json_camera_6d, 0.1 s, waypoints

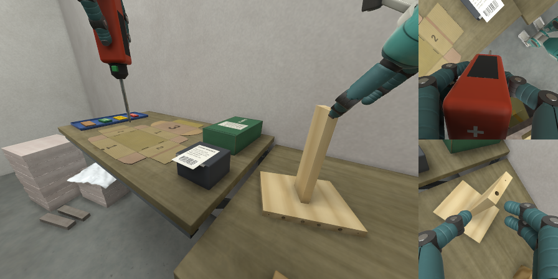R 237 -63 246, 10 42 90, 85 -51 14, 43, tips 0 -31 146, 12 29 146, -12 30 147. L -173 -178 262, 3 91 41, 15 40 -90, 35, tips 0 23 143, 12 -29 147, -12 -29 147. Base. Head 36 22. Camera 1068, 0 -93 -38
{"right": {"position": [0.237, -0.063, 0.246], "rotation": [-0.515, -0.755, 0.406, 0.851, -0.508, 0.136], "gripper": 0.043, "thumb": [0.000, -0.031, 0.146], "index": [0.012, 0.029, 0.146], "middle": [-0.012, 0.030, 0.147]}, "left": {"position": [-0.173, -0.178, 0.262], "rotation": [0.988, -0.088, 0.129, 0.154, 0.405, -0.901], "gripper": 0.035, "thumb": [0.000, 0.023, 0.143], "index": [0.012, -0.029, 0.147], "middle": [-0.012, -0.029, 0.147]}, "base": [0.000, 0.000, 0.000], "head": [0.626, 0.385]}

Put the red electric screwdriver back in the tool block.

{"right": {"position": [0.240, -0.081, 0.262], "rotation": [-0.246, -0.826, 0.508, 0.961, -0.274, 0.019], "gripper": 0.042, "thumb": [0.000, -0.031, 0.146], "index": [0.012, 0.029, 0.146], "middle": [-0.012, 0.030, 0.147]}, "left": {"position": [-0.173, -0.179, 0.261], "rotation": [0.987, -0.092, 0.134, 0.160, 0.401, -0.902], "gripper": 0.020, "thumb": [0.000, -0.020, 0.114], "index": [0.012, 0.010, 0.130], "middle": [-0.012, 0.011, 0.129]}, "base": [0.000, 0.000, 0.000], "head": [0.623, 0.385]}
